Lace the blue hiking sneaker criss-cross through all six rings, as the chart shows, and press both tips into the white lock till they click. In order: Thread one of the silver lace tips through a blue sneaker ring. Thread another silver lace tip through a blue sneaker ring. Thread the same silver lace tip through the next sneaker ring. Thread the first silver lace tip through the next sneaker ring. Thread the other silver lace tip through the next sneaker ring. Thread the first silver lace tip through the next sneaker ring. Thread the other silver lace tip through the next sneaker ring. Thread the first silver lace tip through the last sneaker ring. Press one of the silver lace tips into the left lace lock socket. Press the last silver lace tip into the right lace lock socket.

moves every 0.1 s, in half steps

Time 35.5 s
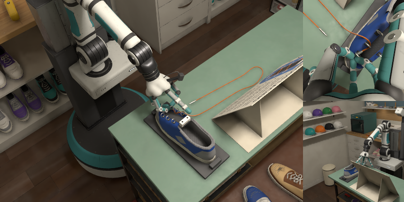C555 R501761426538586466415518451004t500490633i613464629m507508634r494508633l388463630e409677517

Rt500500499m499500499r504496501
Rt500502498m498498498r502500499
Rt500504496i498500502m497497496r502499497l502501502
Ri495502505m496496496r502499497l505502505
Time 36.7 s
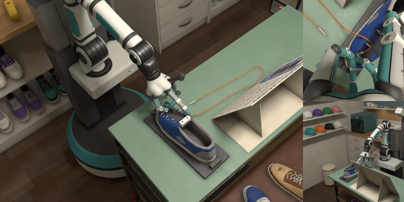C555 R501761426535587464413516453002t500491633i602467638m507507633r494506632l401468640e409677517

R495502516494506508500
R495504518496506506500i499500501
R493506516i499500501
R493506516
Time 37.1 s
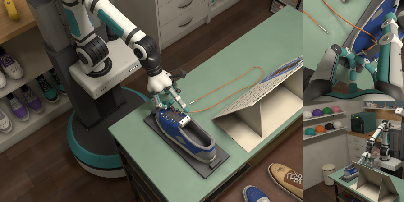C555 R500763430530587461411510455002t500492633i600467640m507508633r494506632l403469642e407677518

R493506516i501500499
R493506514
R493506514
R495504510
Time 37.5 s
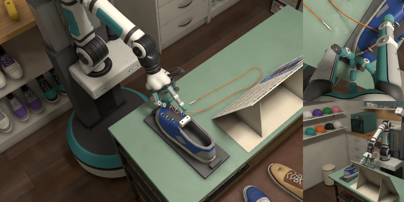C555 R499764434530587461411510455002t500492633i597468642m507508633r494506632l403469642e405677519

R494502506
hold
hold
R498498500
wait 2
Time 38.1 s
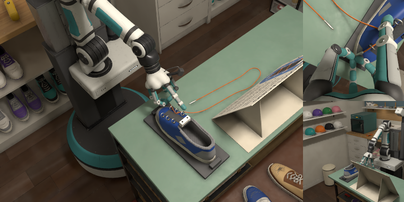C555 R498764435530587461411510455002t500492633i597469642m507508633r494506632l403469642e404677520

R502494506504502502500
R507488512510504503500
R511480521516508505500
R518474529522510507500
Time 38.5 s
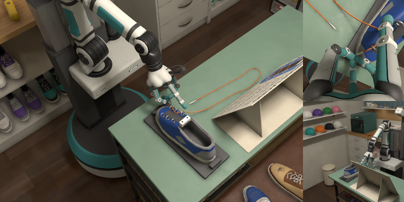C555 R499763437527590465410511458002t500492633i597469642m507508633r494506632l403469642e406677518

R526472541522508507500
R535474550520506505500
R543476562514500503500
R550478572510496501500
